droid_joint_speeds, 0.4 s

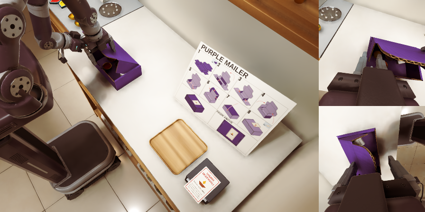R joints -24 31 19 111 -2 13 114, 394 -42 175, 8 3 -100, -100 -3 -8, 94. L joints -32 26 63 107 29 -66 11, 399 98 135, 79 4 -61, 7 -100 2, 30. Torso joints 808. Base. Camera 167 -734 917, 30 39 -87, 78 -62 -1

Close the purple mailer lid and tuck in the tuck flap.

[0.00, 0.00, 0.00, -0.01, 0.01, 0.00, -0.01, 0.00, 0.83, -0.23, 0.01, 0.29, -0.70, 0.03, -0.08, 0.70, 0.000, 0.000, 0.000, 0.000]
